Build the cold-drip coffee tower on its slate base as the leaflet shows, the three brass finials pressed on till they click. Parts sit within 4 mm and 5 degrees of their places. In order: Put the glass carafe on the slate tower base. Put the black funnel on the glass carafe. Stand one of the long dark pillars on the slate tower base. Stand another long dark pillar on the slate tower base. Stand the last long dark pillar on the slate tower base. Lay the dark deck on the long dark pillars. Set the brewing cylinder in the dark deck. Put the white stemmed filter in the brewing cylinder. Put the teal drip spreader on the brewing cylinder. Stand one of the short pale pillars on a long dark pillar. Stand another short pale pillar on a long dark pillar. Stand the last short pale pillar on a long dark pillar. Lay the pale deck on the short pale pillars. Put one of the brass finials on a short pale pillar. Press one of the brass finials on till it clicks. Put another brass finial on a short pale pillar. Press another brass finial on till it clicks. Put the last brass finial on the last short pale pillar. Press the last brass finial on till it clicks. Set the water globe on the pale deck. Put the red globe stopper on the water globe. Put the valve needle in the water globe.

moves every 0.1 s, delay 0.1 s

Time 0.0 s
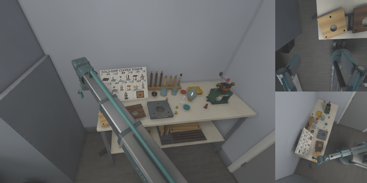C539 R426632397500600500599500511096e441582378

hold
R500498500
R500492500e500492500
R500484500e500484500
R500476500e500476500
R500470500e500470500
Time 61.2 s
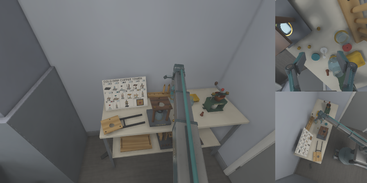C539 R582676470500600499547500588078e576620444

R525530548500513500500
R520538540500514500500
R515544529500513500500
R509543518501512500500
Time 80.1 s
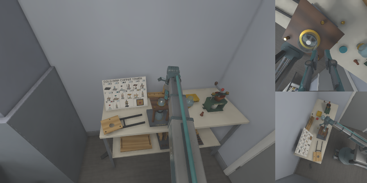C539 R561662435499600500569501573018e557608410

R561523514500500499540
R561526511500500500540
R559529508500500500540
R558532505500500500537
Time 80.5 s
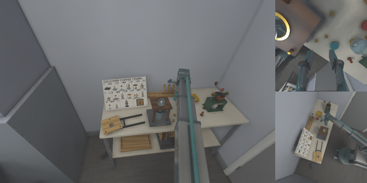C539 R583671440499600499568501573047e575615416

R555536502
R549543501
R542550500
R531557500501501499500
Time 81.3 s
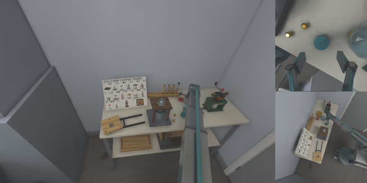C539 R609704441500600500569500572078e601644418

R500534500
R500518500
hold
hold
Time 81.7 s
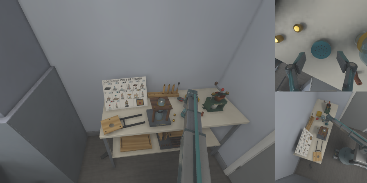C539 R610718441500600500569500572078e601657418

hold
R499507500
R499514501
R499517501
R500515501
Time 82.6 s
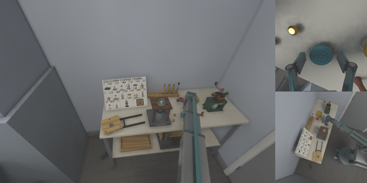C539 R609724441500600500569500572078e601662418

hold
hold
hold
hold
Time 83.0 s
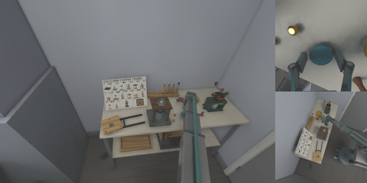C539 R609724441500600500569500572065e601662418

hold
R500499500
R500491500
R500479500
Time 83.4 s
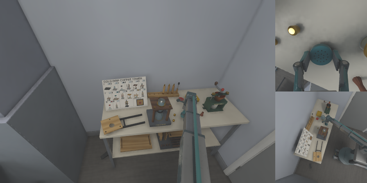C539 R609724441500600500569500572056e601662418

R500463500
R499451500
R497443500
R493440500
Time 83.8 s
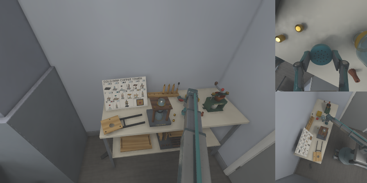C539 R609713441500600500569500572056e600652418

R486439500
R480441500
R472444500
R466448500
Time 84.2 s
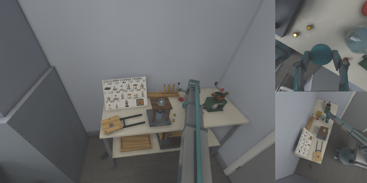C539 R605691441500600500569500572056e596633418

R459453500
R454457500
R450460499
R449463498
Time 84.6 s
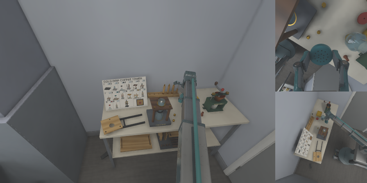C539 R591673441500600500569500572056e584618417

R446468494
R444474490
R443480485
R443486481
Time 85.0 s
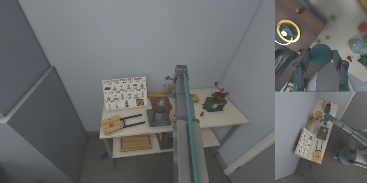C539 R572661439500600500569500572056e568608415

R449491481
R456495483
R470501488
R482507492
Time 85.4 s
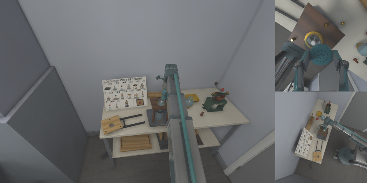C539 R553657433500600500569499572056e551604408

R492507497
R497504499
hold
hold
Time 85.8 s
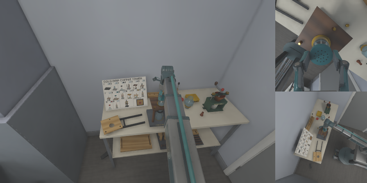C539 R549659431500600500569500572056e547606406

hold
R500502500
R500504500
R500506500
R500507500
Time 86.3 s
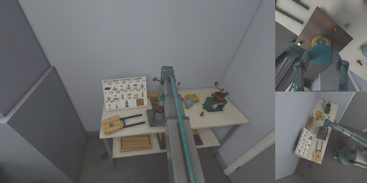C539 R549660431500600500569500572056e547606406

R500507500
R500507500
R500506500
R500506500
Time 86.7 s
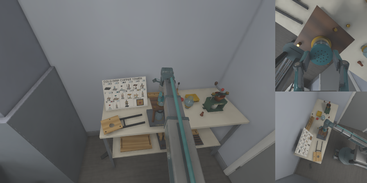C539 R549662431500600500569500572056e547609406

R500507500
R500507500
R500506500
R500505500
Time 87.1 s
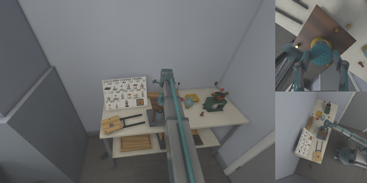C539 R549665431500600500569500572056e547611406

R500504500
hold
hold
R500500500500500500516
hold
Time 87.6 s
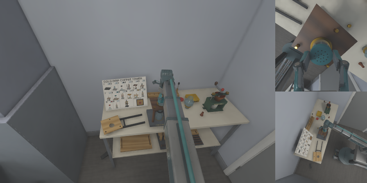C539 R549666431500600500569500572056e547612406

hold
hold
hold
hold
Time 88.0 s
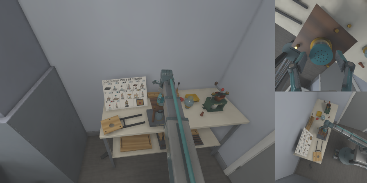C539 R549666431500600500569500572072e547612406

R500499500
R501490500
R501481502
R503479510
R506485521
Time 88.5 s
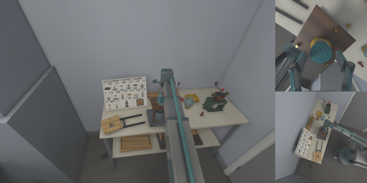C539 R549664431500600500569500572072e548609406

R511493538
R515499551501500501500
R518503560
R518506564501500501466
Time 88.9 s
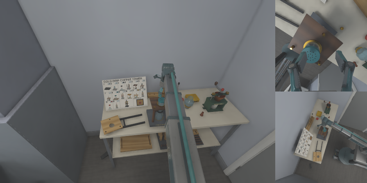C539 R552659443500600500569500572072e551606418

R518509565501500501500
R518512564501500501500
R518515563502500501500
R518518562502500502500
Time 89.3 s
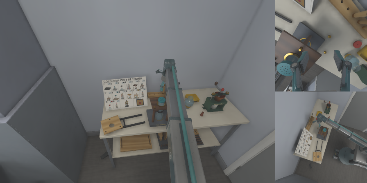C539 R559662466498600501569500572059e557608440

R517521561502500502500
R517523561503500502500
R517524561503500502500
R517525560503500502500
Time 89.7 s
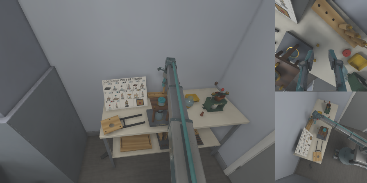C539 R565669488496600503569500572038e564614461

R516524556502500502500
R514522550502500502500
R510520536
R506518522
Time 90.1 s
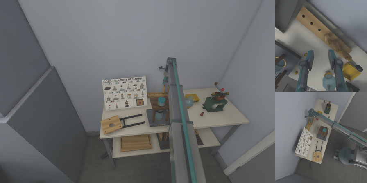C539 R571678508493600506569501572038e571622480

R502512510501500500500
hold
hold
hold
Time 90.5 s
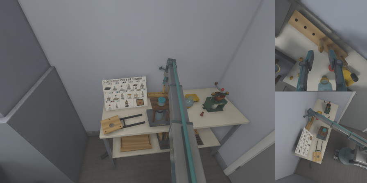C539 R572683514493600507569500572038e573626486

R500508499
R500516500
R500525500
R500530500
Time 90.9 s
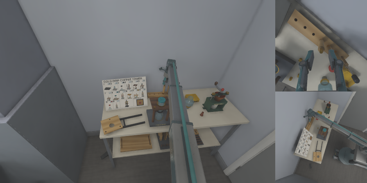C539 R572685514493599507569500572038e573629485

R500530500
R500528500
R500523500
R500517500
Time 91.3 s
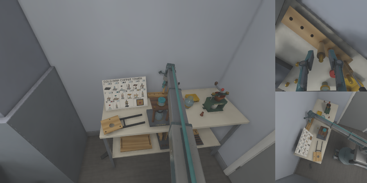C539 R572696514493599507569500572038e573638485

R500510500
hold
hold
R500500500500500500473
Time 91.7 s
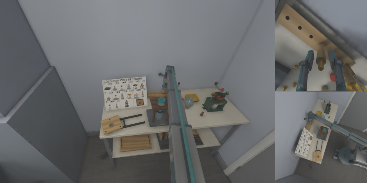C539 R572700514493599507569500572038e573642485

hold
hold
hold
hold
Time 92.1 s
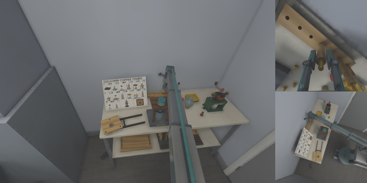C539 R572700514493599507569500572021e573642485

hold
R500498500
R500491500
R499483499
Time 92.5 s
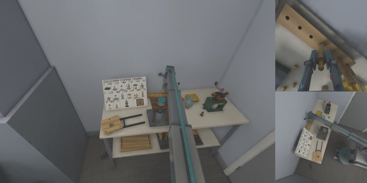C539 R572700514493599507569500572021e573642485

R499475499
R498470496
R495467487
R491466476
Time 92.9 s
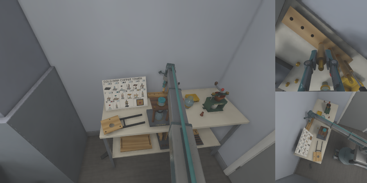C539 R572693514493599507569500572021e572635485

R486466463
R483465455
R481466451
R481466450
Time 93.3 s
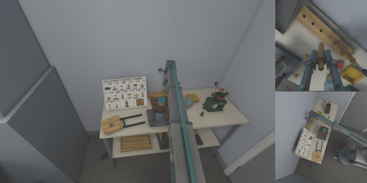C539 R567680502493599507569500572021e568624473

R481467449
R481467449
R481467449
R480467450
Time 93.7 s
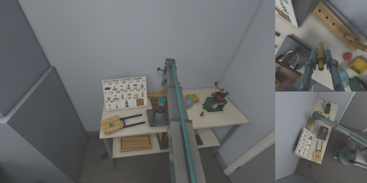C539 R561668484493599507569500572021e562614455

R480466450
R481467450
R482467451
R482470453
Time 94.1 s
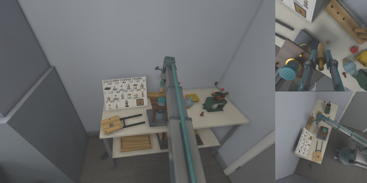C539 R553656466493599507569500572021e555603437

R484476460
R487485468
R492497479
R496507488
